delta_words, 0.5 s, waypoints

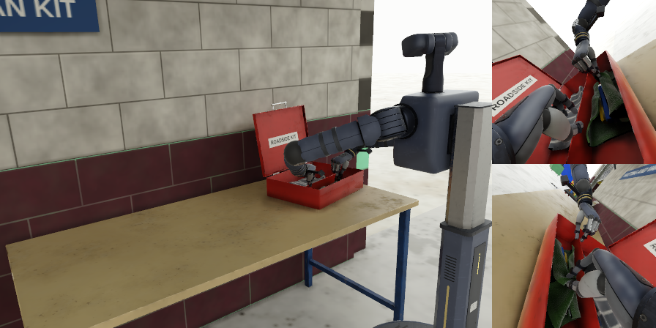R 449 610 1969, -23 97 -9, -85 -25 -46, 0, tips 15 41 125, 22 55 126, 7 45 63, -10 43 56, -22 42 51. L 297 597 1874, 14 87 48, -42 49 -76, 8, tips 15 -30 124, 15 -62 125, 6 -44 74, -10 -40 65, -21 -39 59. Base. Camera 697, -1 25 97, 100 4 0

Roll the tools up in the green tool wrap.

R right 21 up 2 near 19 tipnear 8 ccw 6 tipright 5 open 1t502519493i497481492m500500500r500500500l500500500 L right 12 down 22 away 13 tipaway 1 ccw 10 tipleft 7 open 5t499503501i499495501m500500501r500500501l500500501 B500500500
